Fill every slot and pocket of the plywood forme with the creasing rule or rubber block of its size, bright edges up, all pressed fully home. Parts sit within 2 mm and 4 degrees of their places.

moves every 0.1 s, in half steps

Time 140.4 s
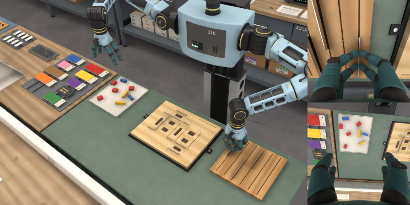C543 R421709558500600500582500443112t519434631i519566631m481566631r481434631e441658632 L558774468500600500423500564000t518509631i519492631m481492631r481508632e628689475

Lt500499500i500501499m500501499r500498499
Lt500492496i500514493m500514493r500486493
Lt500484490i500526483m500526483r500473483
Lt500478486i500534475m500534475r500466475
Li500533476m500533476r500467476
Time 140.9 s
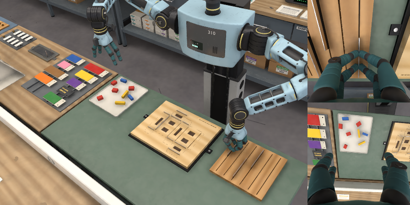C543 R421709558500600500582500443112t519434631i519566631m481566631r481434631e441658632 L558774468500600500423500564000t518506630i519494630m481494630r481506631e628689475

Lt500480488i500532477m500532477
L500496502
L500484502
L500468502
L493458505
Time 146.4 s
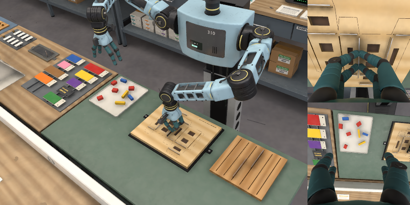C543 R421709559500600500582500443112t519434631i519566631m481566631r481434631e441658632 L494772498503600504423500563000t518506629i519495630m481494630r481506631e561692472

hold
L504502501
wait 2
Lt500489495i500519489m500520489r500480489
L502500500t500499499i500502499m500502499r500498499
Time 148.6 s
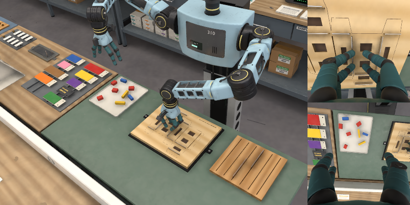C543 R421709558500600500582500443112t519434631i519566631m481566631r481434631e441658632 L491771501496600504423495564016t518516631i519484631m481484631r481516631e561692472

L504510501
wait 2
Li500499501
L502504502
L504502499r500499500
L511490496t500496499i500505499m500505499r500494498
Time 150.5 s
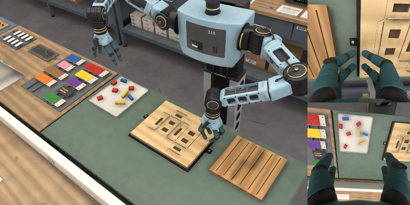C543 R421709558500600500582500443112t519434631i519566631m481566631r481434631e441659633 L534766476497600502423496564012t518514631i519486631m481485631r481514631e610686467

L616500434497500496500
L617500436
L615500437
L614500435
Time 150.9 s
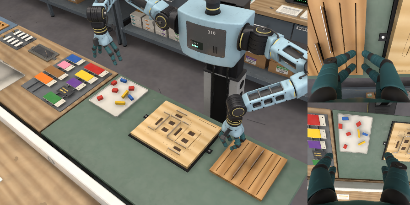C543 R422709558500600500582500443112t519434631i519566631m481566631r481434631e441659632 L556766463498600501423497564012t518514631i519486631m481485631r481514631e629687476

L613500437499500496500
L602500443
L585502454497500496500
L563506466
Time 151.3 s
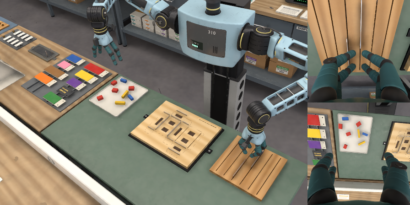C543 R422708558500600500582500443112t519434631i519566631m481566631r481434631e441659632 L573766453498600501423498564012t518514631i519486631m481485631r481514631e640689485

L543510478
hold
hold
hold
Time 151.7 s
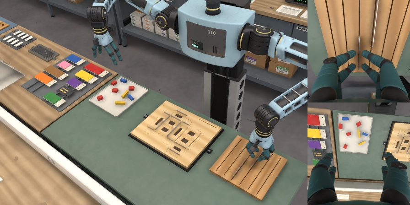C543 R422709558500600500582500443112t519434631i519566631m481566631r481434631e441659632 L579768450499600500423499564012t518514631i519486631m481485631r481514631e642690487

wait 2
L502500502
L502506502
L502520502
L501532504
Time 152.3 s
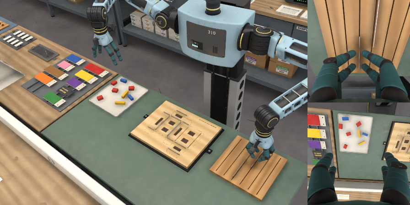C543 R422709558500600500582500443112t519434631i519566631m481566631r481434631e441659632 L579769450499600500423500564012t518514631i519486631m481485631r481514631e642690487

L503536504
L502528502
hold
L500504502
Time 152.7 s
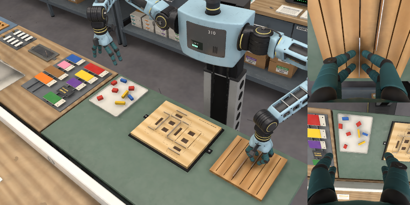C543 R422709558500600500582500443112t519434631i519566631m481566631r481434631e441659632 L579774450500600500423499564012t518514631i519486631m481485631r481514631e641690486

hold
Lt500495500i500504500m500505500r500495500
hold
Lt500495500i500504500m500505500r500495500
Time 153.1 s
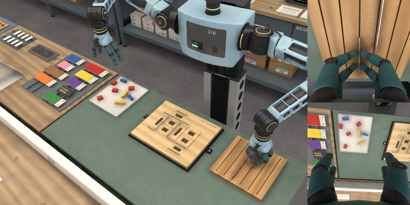C543 R422709558500600500582500443112t519434631i519566631m481566631r481434631e441659632 L579774450500600500423500564005t518510631i519489631m481489631r481511631e641690486

Lt500495500i500504500m500505500r500495500
Lt500495500i500504500m500505500r500495500
Li500504500m500505500r500495500
Lt500501500i500502500m500501500r500499500
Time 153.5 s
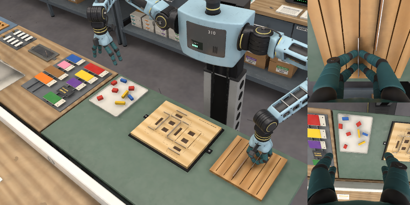C543 R422709558500600500582500443112t519434631i519566631m481566631r481434631e441659632 L579774450499600500423500564000t518507632i519491631m481492632r481507632e641690486

Lt500491496i500513494m500514493r500487494
Lt500482490i500525485m500526483r500475484
Lt500476485i500532477m500534475r500467475
Lm500533476r500468476
Lt500478486
Lr500469477
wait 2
L500498502
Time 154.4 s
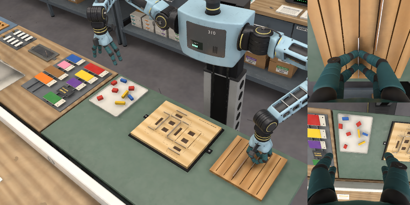C543 R421709558500600500582500443112t519434631i519566631m481566631r481434631e441659632 L579774450499600500424499564000t518505630i519494630m481494631r481505630e641690486

hold
hold
L500484502
L500468502
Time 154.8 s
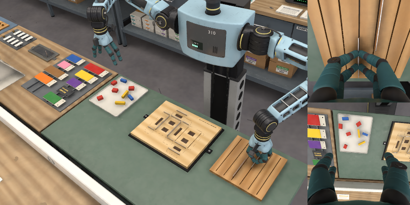C543 R422709558500600500582500443112t519434631i519566631m481566631r481434631e441659632 L579774450500600500423500564000t518505630i519493630m481494631r481505630e641690486

L491458508
L480458514500500498500
L458466526502500498500
L435474536
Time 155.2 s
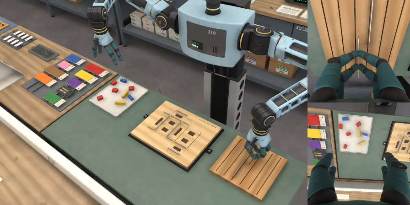C543 R422708558500600500582500443112t519434631i519566631m481566631r481434631e441659632 L576767452500600500423500564000t518505630i519493630m481494631r481505630e641690486

Re499500496 L413486548e446484451
L398492557502500500500
L391496560
L389498562502500500500
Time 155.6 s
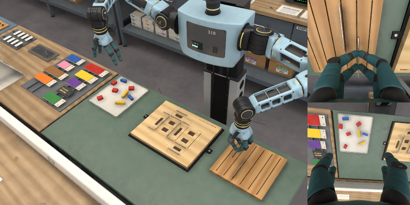C543 R421709558500600500582500443112t519434631i519566631m481566631r481434631e441659632 L559765461501600501423500564000t518505630i519493630m481494631r481505630e630687476

L390500564502500500500
L390498564504500499500e386490451
L390498564t500479487e383492460
L389498562e377492469
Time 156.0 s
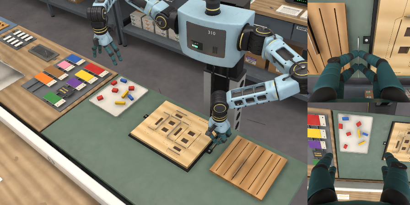C543 R421709558500600500582500443112t519434631i519566631m481566631r481434631e441659632 L539765472503600502423501564000t518505630i519493630m481494631r481505630e610685467

L387500563502500500500
L389500562
L387500563
L391498562502500502500
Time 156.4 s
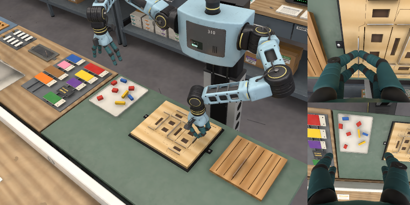C543 R421709558500600500582500443112t519434631i519566631m481566631r481434631e441658633 L522765481504600503423501564000t518505630i519493630m481494631r481505630e588685465

L404498556
L421500547502500502500
L443506533
L463510521
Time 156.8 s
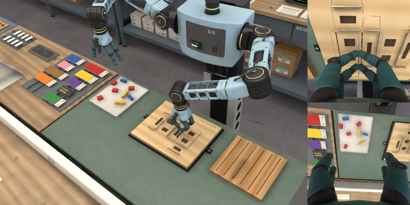C543 R421709558500600500582500443112t519434631i519566631m481566631r481434631e441658633 L504765492505600504424501564000t518505630i519493630m481494631r481505630e571687467

L484510511
hold
hold
hold
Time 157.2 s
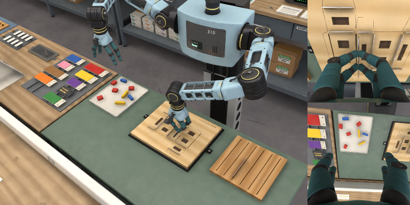C543 R421709558500600500582500443112t519434631i519566631m481566631r481434631e441658633 L502767493504600504424500564000t518505630i519493630m481494631r481505630e569688468

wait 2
L502502500
L506506497
L508508497
L509510496
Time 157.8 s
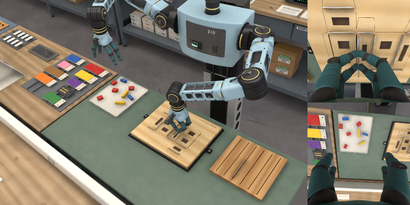C543 R421709558500600500582500443112t519434631i519566631m481566631r481434631e441659633 L502768493504600504424500564000t518505630i519493630m481494631r481505630e569689468

L509510496500502500500
L508510497
L506510497
L504508499t500480488i500531477
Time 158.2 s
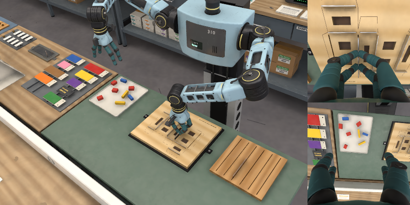C543 R421709558500600500582500443112t519434631i519566631m481566631r481434631e441659633 L503770492504600504424500565000t518505630i519493630m481494631r481505630e570690468

L506504497
L506502497
hold
L502502500
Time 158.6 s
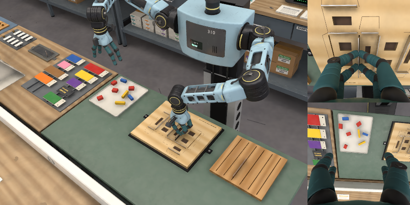C543 R421709558500600500582500443112t519434631i519566631m481566631r481434631e441659633 L503770491504600504424500565000t518505630i519494630m481494631r481505630e570690468

L498500500
L498500500
L498502500
L502502500500500502500
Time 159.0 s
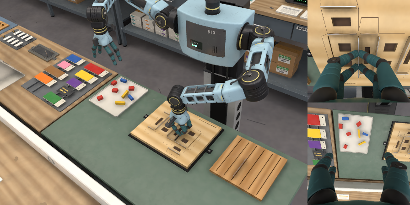C543 R421709558500600500582500443112t519434631i519566631m481566631r481434631e441659633 L503771491504600504424500565000t518505630i519493630m481494631r481505630e570690468

L504504499498500502500
L504506501497500505500
L504508501495500505500
L505510503495500505500
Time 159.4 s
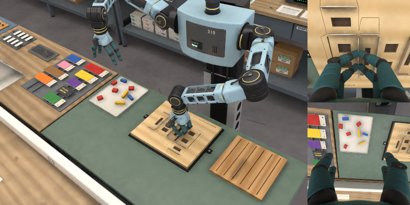C543 R421709558500600500582500443112t519434631i519566631m481566631r481434631e441659633 L503772491502600503424500565000t518505630i519493630m481494631r481505630e570691468

hold
hold
hold
Lt500482490i500529480m500530479r500471480
Lt500492496i500514493m500515493r500486493
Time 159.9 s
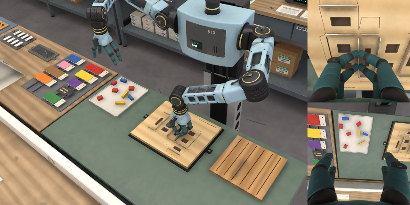C543 R421709558500600500582500443112t519434631i519566631m481566631r481434631e441659633 L503773491501600501424500565000t518505630i519493630m481494631r481506630e570691468

Lt500501500i500499500m500499500r500501500
Lt500503500i500497500m500497500r500503500
Lt500504500i500496500m500496500r500504500
Lt500509500i500492500m500492500r500508500
Lr500508500
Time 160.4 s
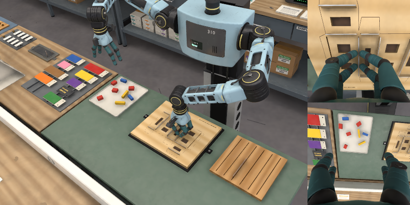C543 R421709558500600500582500443112t519434631i519566631m481566631r481434631e441659633 L503773491501600501424500565006t518510630i519489631m481489631r481510631e570691468

Li500495500r500506500
hold
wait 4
L504500499
Le496494501
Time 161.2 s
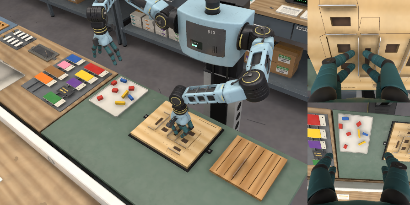C543 R421709558500600500582500443112t519434631i519566631m481566631r481434631e441659633 L503773491501600501424500565016t518516631i519484631m481484631r481516631e570691468

hold
hold
hold
L502486502498498502500
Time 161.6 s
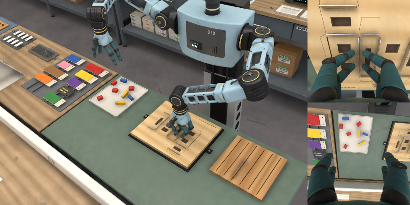C543 R421709558500600500582500443112t519434631i519566631m481566631r481434631e441659633 L503773491501600501424500565016t518516631i519484631m481484631r481516631e570690468

L499472504
L490474512503498506500
L483486517506500509500
L486502515505500507500
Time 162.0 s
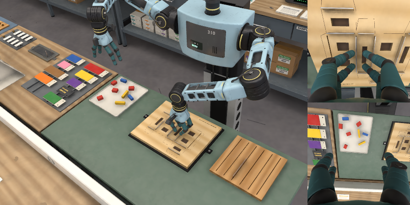C543 R421709558500600500582500443112t519434631i519566631m481566631r481434631e441659633 L501769493498600502423497564016t518516631i519484631m481484631r481516631e570689468

L493510507
L500514502
L502516502
hold
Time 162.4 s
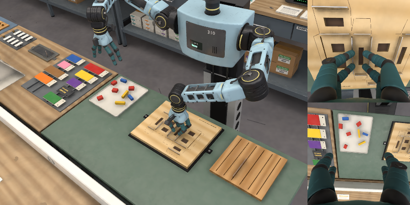C543 R421709558500600500582500443112t519434631i519566631m481566631r481434631e441659633 L500771494496600503424495564016t518516631i519484631m481484631r481516631e570690468

Li500500501
hold
hold
L511492494t500499500i500502499m500503499r500497499
L523478484t500493498i500511496m500511496r500488496
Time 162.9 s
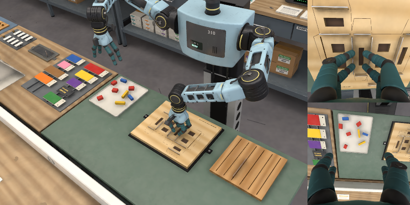C543 R421709558500600500582500443112t519434631i519566631m481566631r481434631e441659632 L500771494497600503424496564016t518516631i519485631m481484631r481516631e570690468

L543468466t500487495i500520491m500520491r500479491
L562470450500500500500t500485493i500522489m500522489r500477489
L579480433500500498500t500505502i500493503m500493503r500508503
L593492420r500509504
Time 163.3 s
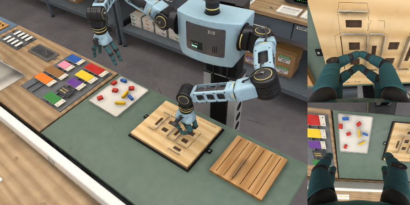C543 R421709558500600500582500443112t519434631i519566631m481566631r481434631e441659633 L509767486496600503423495564000t518508628i519496627m481494628r481506628e582687465

L599496415t500506503
L600500413498500498500e598490503
L600500413497500496500
L600500413
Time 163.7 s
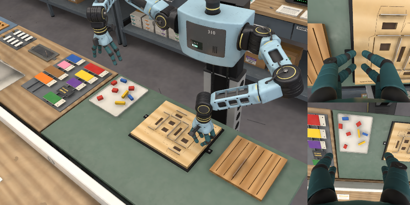C543 R421709558500600500582500443112t519434631i519566631m481566631r481434631e441659633 L526766470497600502423496564012t518514631i519486631m481486631r481514631e600685465

L601500415497500496500
L603500415
L602500413
L599500415497500496500
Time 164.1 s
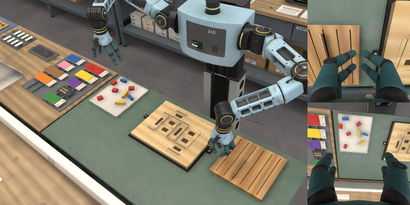C543 R421709558500600500582500443112t519434631i519566631m481566631r481434631e441658633 L544766454498600501423497564012t518514631i519486631m481486631r481514631e616686469

L586498426
L572500438
L553504456
L535508471
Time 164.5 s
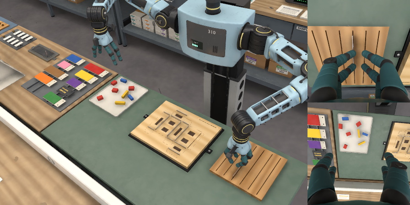C543 R422709558500600500582500443112t519434631i519566631m481566631r481434631e441658633 L557767442499600501423499564012t518514631i519486631m481486631r481514631e624687473

L518508487498500498500
hold
hold
hold
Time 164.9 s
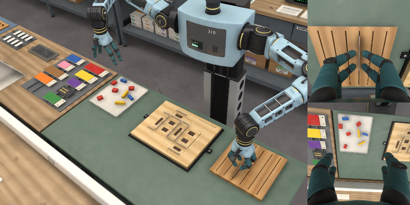C543 R421709558500600500582500443112t519434631i519566631m481566631r481434631e441658633 L559768440500600500423500564012t518514631i519486631m481486631r481514631e624687473

hold
hold
L500498502
L498498502
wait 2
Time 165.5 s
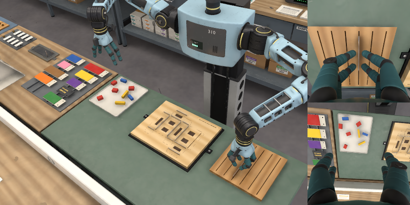C543 R422709558500600500582500443112t519434631i519566631m481566631r481434631e441658633 L559768441500600500423500564012t518514631i519486631m481486631r481514631e624687473

hold
L502514502
L502528502
L502536502
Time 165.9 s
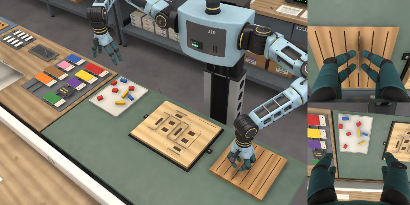C543 R422709558500600500582500443112t519434631i519566631m481566631r481434631e441658633 L559771441500600500423500564012t518514631i519486631m481486631r481514631e624688473

L500532502
L500520502
L500510502
hold
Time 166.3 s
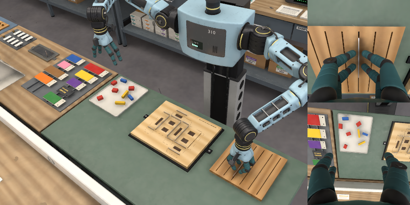C543 R421709558500600500582500443112t519434631i519566631m481566631r481434631e441658633 L559774441500600500423500564012t518514631i519486631m481486631r481514631e622689472

hold
hold
Lt500496500i500504500m500504500r500495500
hold
Lt500495500r500495500
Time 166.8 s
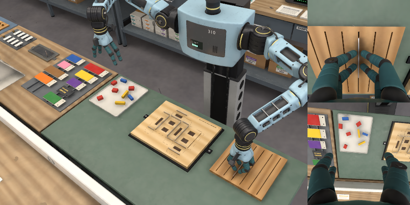C543 R421709558500600500582500443112t519434631i519566631m481566631r481434631e441658633 L559774441500600500423500564006t518511631i519489631m481489631r481510631e622689472

Lt500495500i500504500m500504500r500494500
Lt500496500i500504500m500504500r500495500
Lt500495500i500504500m500504500r500495500
Lt500499500i500501500m500501500r500498499
